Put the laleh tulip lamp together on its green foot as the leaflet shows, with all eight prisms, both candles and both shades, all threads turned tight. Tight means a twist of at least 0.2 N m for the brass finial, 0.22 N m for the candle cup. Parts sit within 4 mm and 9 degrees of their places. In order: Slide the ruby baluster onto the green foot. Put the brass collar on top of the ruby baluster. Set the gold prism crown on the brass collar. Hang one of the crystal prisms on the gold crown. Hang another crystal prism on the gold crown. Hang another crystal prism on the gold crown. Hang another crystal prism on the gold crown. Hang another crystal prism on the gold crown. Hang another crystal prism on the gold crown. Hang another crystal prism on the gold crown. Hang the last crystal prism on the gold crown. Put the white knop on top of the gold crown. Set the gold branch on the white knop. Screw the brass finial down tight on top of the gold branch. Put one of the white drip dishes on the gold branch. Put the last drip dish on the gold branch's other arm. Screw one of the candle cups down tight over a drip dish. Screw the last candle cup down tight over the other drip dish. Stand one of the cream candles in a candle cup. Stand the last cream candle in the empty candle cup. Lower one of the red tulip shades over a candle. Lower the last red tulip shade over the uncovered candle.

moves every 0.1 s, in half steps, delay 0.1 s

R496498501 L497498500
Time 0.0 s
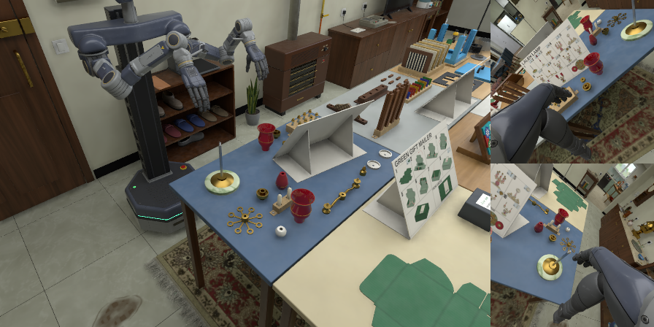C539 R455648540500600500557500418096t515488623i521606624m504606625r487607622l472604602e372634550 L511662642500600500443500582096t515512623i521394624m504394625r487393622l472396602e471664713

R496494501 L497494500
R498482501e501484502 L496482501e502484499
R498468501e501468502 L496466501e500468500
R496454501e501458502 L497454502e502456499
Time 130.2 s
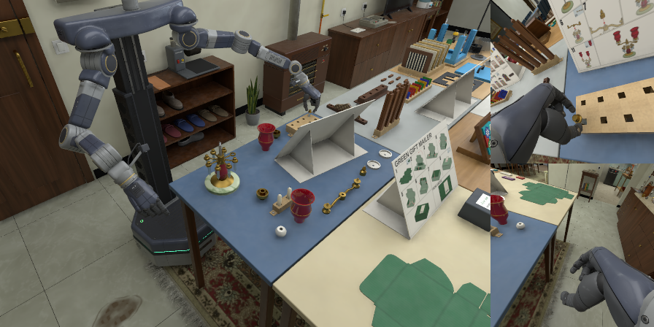C539 R433689434531592525560501420025t515519624i515574625m507544574r490540566l479539559e351663489 L587707630500600501409500542012t516472624i515433625m506456574r490460566l479461560e501631656

hold
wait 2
Lt500496500i500505500
hold
Lt500496500i500505500
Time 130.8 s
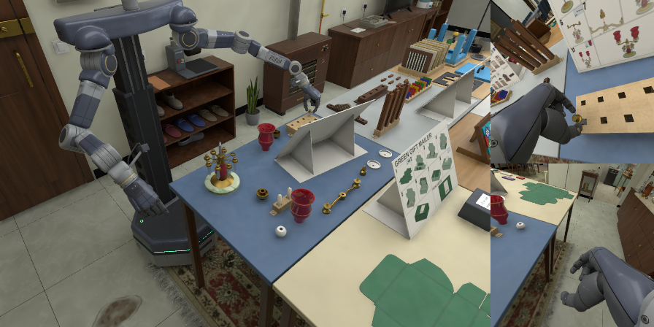C539 R433689434532591525560501420025t515519624i515574625m507544574r490540566l479539559e351664489 L587708630500600501409500542010t516471624i516435626m506456574r490460566l479461560e501631656

Lt499496500i500505500
Li500505500
Lt499496500
Lt500498499i500503499
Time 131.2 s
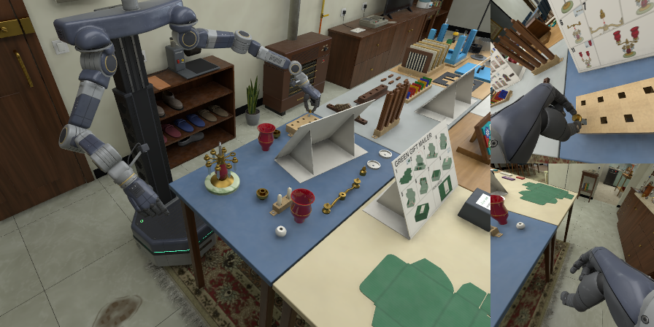C539 R433689434532591525560501420025t515519624i515574625m507544574r490540566l479539559e351663489 L587707630500600501409500542004t515467624i516441626m506456574r490460566l479461560e501631656

L512504501t501492498i501509497m500500498r500500498l500499498
L512502501t502486495i503514494m500500497r500500497l500500497
L511496500t502484495i503515494l501500497
L509476500t502483494i503515494m500500497r500500497l501500497e470456561
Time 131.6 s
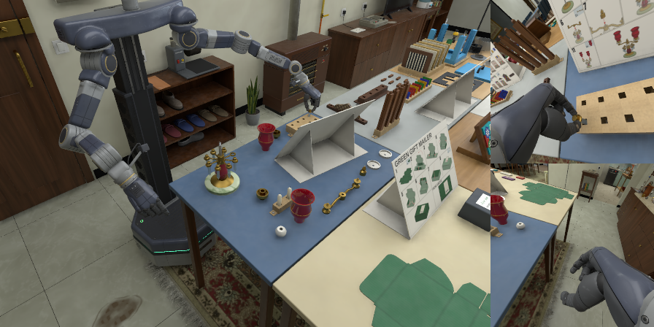C539 R433689434532591525560501420025t515519624i515574625m507544574r490540566l479539559e351664489 L587707630500600501409500542002t515466624i516443625m506456572r490460564l479461558e501631656

L508456499m500500497r500500497e468442567
L505446496m500500497l500500498e465438568
L497446488m500500497r500500497l500500498e460434568
L479446468498502501500e455422571
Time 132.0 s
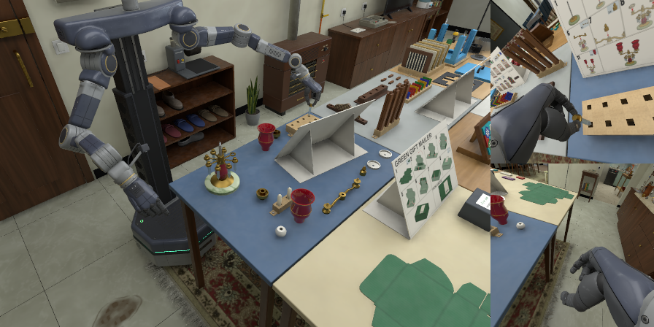C539 R433689434532591525560501420025t515519624i515574625m507544574r490540566l479539559e351664489 L587697630501600501409500542001t515465624i517443625m506456569r490460561l479461555e501624659

Re470516531 L460450445t503484495m501500497r500499497l500499498e455408566
L445460430500502500500e458402554
L440464424500504500500m500500497l500499498e458398543
L438470420m500500497r499499498e464400527
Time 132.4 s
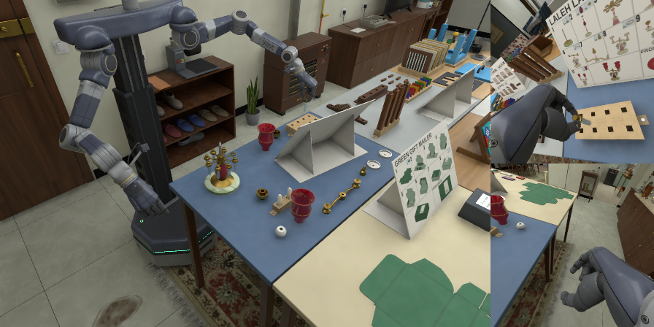C539 R433689434532591525560501420025t515519624i515574625m507544574r490540566l479539559e351663489 L576686618501600501410501544001t515465624i517443625m507456566r490459558l479460553e499609663

L440472420499502503500e464402518
L437474419499502503500e461420522
L438472420498502501500t503484495m500499499r500498499l500499499e460442529
L440472420498504501500e462468537
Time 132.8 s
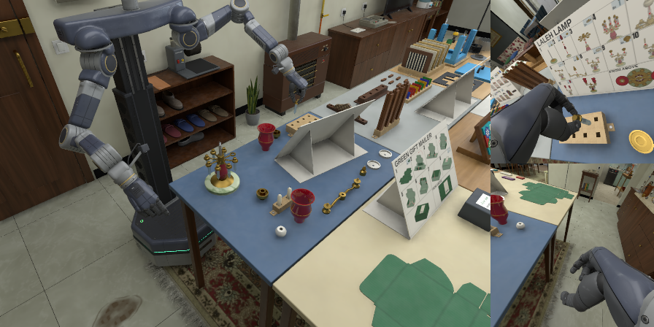C539 R433689434532591525560501420025t515519624i515574625m507544574r490540566l479539559e351663489 L561679600501600501411500546001t515465624i517443625m507456563r490459556l478460551e499594660

L440474420500504500500e467488539
L440476420e473492534
L442478419499502498500e480480520
L440482420t504484494e487478510
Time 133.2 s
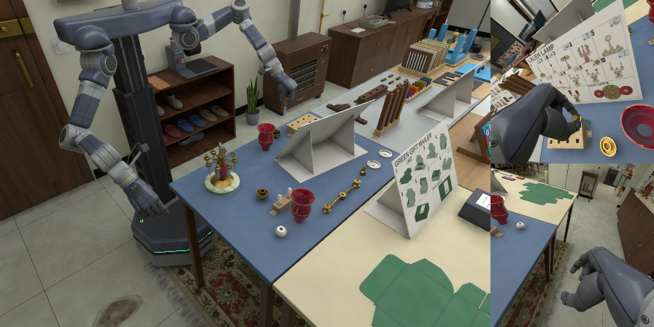C539 R433689434532591525560501420025t515519624i515574625m507544574r490540566l479539559e351663489 L546673583502600500412501547002t515465624i517443625m507455563r490457556l478459551e501595658

L437484419498502501500e493500510
L438486416e501504502
L439490418500502500500e507492486
L436494417500504500500e509482467
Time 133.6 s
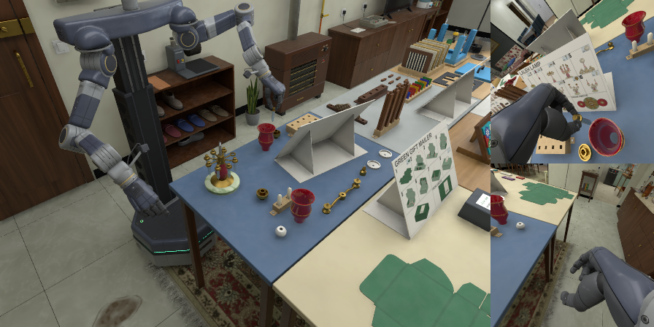C539 R433689434532591525560501420025t515519624i515574625m507544574r490540566l479539559e351664489 L531669565502600500413502549002t516465624i517443625m507455563r490457556l478459551e506598650

L436496415e511480462
L436498415500502500500e512484449
L434500416500504500500e510488439
L434500416e507488431
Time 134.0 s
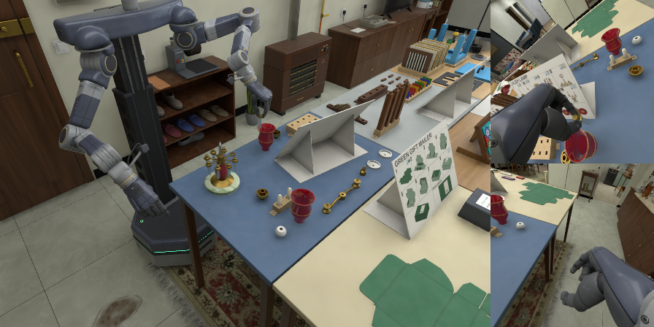C539 R433689434532591525560501420025t515519624i515574625m507544574r490540566l479539559e351664489 L515668547503600500414503551002t517465624i517443625m507455563r490457556l478459551e512599632

L436502415e502488422
L436504415500502500500e496486417
L433506414500504500500e489488413
L435510419e484494415
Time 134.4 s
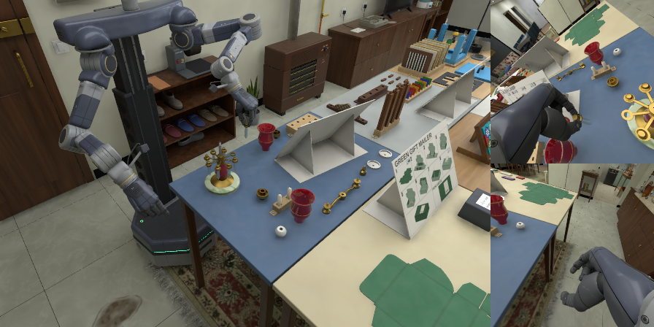C539 R433689434532591525560501420025t515519624i515574625m507544574r490540566l479539559e351664489 L500668529504600500415503553002t517465624i517443625m507455563r490457556l478459551e513601610

L441514428498502501500e482498425
L459522448e483498446
L479524468500502500500
L492518486
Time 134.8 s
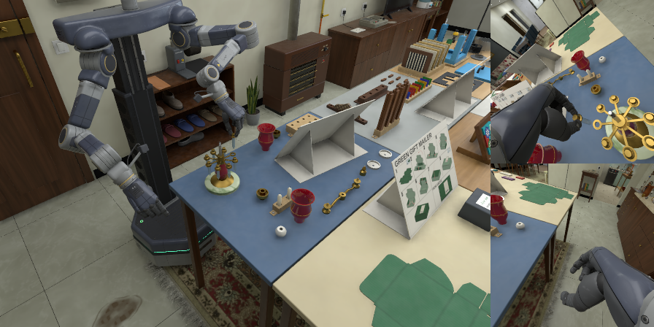C539 R433690434532591525560501420025t515519624i515574625m507544574r490540566l479539559e351663489 L489671516504600499416504554002t517465624i517443625m507455563r490457556l478459551e509604593

L499508494
hold
hold
L502516495501500502500
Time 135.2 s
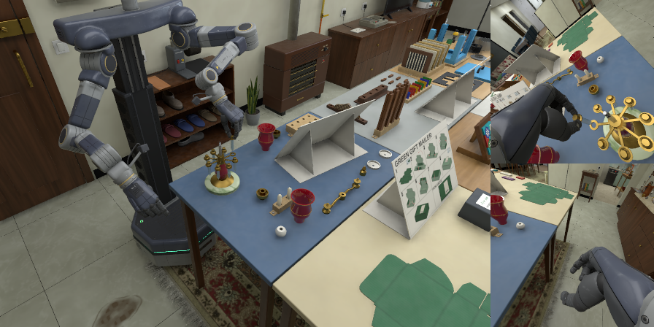C539 R433689434532591525560501420025t515519624i515574625m507544574r490540566l479539559e351664489 L488672515504600499416504554002t517465624i517443625m507455563r490457556l478459551e509605591

L502530495503500501500
L502536495504500500500
L500540496505500502500
L500550496e498504495
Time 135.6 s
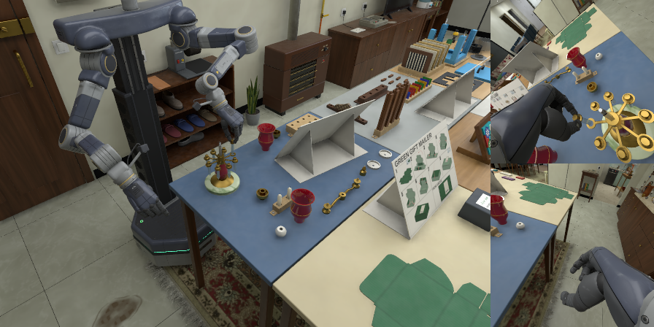C539 R433689434532591525560501420025t515519624i515574625m507544574r490540566l479539559e351664489 L488678515504600502416502554002t517465624i517443625m507455563r490457556l478459551e508608589

L502560495e497506493
L502556495500500500500
L501544497
L501526497
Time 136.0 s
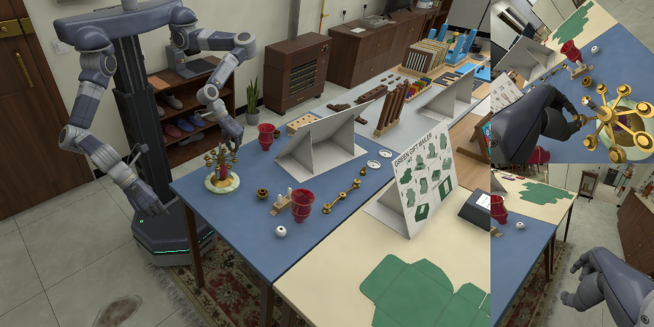C539 R433689434532591525560501420025t515519624i515574625m507544574r490540566l479539559e351664489 L488689515504600503416502554002t517465624i517443625m507455563r490457556l478459551e507613587

hold
hold
Lt502488496i501511496
Lt501496499i500504499
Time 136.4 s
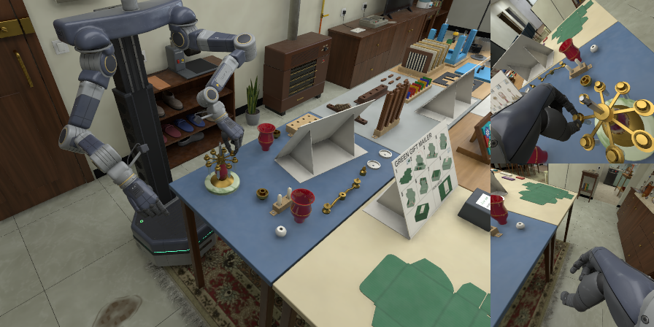C539 R433689434532591525560501420025t515519624i515574625m507544574r490540566l479539559e351664489 L488690515504600502416502554002t517465624i517443625m507455563r490457556l478459551e507615587

Lt500501500i500499500
L503502497t500502500i500498500
L502492495t500503500i500497500
L502478495t500504500i500496500
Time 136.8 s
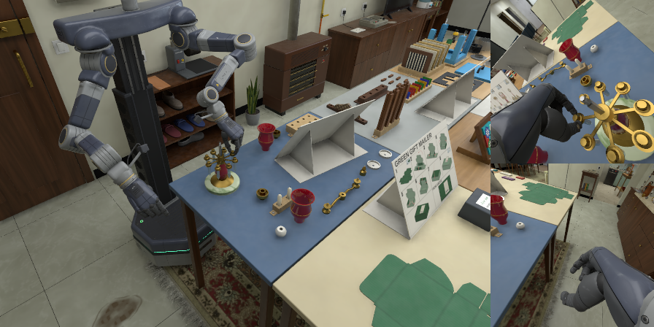C539 R433689434532591525560501420025t515519624i515574625m507544574r490540566l479539559e351664489 L488690515504600502416502554005t517468624i517440625m507455563r490457556l478459551e507615587

L506452495t499505500i499494500m500502503r500502504l500501503e506450513
L515430493t499503500m500501506r500501504e506434517
L527416492i499497500r500502507l501502506
L538410492i499499500m500500506r500500504l501501503
